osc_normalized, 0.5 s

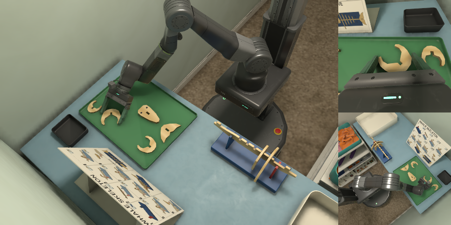R 634 -360 19, 80 8 -60, 11 -99 0, 95. Base. Camera 951 363 1185, -36 -39 -85, -65 75 -7

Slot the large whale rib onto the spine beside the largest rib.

[0.000, 0.001, 0.124, 0.000, 0.000, 0.000, -0.53, 0.000, 0.000, 0.000]
